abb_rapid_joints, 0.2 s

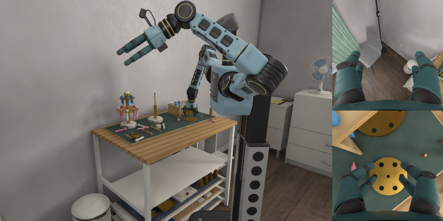R joints 2 121 -72 120 40 -30 -127, 177 -604 54, 2 -42 -91, -100 -5 0, 54, tips 19 -35 131, 19 35 131, -19 34 131, -19 -35 131. L joints 25 105 15 105 -81 70 -70, 484 428 567, 84 0 -54, 0 -100 0, 112, tips 19 66 131, 19 -66 131, -19 -66 131, -19 66 131. Torso joints 736. Base. Camera 357 1202 606, 1 -96 -28, -100 -1 0
T_ROB_R: MoveAbsJ [2.2,121.0,-72.0,120.1,39.8,-29.9,-127.2], vmax, fine, tool0;
T_ROB_R: g_MoveTo 53.7;
T_ROB_R: Set_thumb [18.6,-35.0,130.9];
T_ROB_R: Set_index [18.6,34.9,131.1];
T_ROB_R: Set_middle [-18.6,34.3,130.5];
T_ROB_R: Set_ring [-18.6,-35.1,130.6];
T_ROB_L: MoveAbsJ [25.4,105.4,14.7,104.9,-81.2,69.6,-70.5], vmax, fine, tool0;
T_ROB_L: g_MoveTo 111.7;
T_ROB_L: Set_thumb [18.6,66.1,131.0];
T_ROB_L: Set_index [18.6,-66.1,131.0];
T_ROB_L: Set_middle [-18.6,-66.1,131.0];
T_ROB_L: Set_ring [-18.6,66.1,131.0];
Set_torso [735.5];
Set_base [0.0,0.0,0.0];

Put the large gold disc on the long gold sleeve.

T_ROB_R: MoveAbsJ [2.4,119.2,-72.6,119.1,38.4,-30.4,-126.4], vmax, fine, tool0;
T_ROB_R: g_MoveTo 53.6;
T_ROB_R: Set_thumb [18.6,-35.1,130.9];
T_ROB_R: Set_index [18.6,35.5,131.1];
T_ROB_R: Set_middle [-18.6,34.5,130.5];
T_ROB_R: Set_ring [-18.6,-35.3,130.7];
T_ROB_L: MoveAbsJ [25.4,105.5,14.7,104.9,-81.2,69.6,-70.5], vmax, fine, tool0;
Set_base [0.1,0.1,0.0];
